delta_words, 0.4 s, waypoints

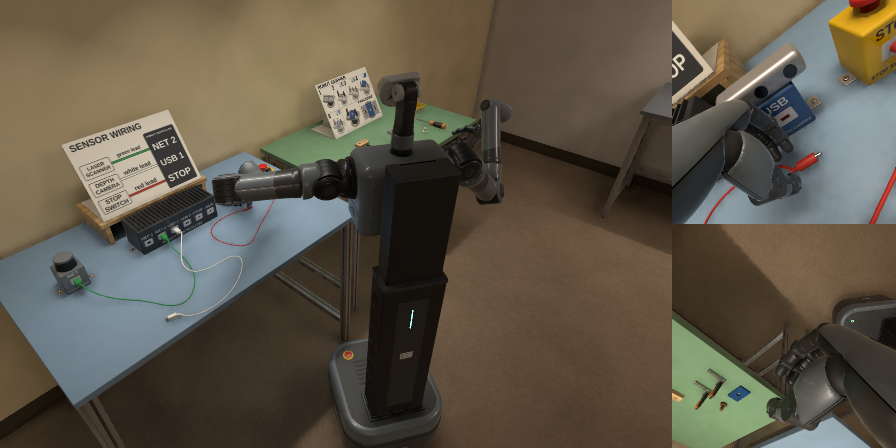R 516 871 1778, -83 27 50, 17 96 -24, 26, tips 17 25 124, 25 68 125, 6 68 125, -13 41 66. L -376 1051 1543, 7 100 1, 77 -5 -63, 26, tips 17 -25 124, 25 -68 125, 6 -67 124, -13 -40 67. Base. Camera 1091, 0 60 80, 100 0 0

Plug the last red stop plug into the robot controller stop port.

R down 1 away 1 tipaway 0 close 1t500500501i500500500m500500500r500500500 L right 6 down 20 away 13 tipaway 0 open 1t500500500i500500500m500496501r500500500 B500500500
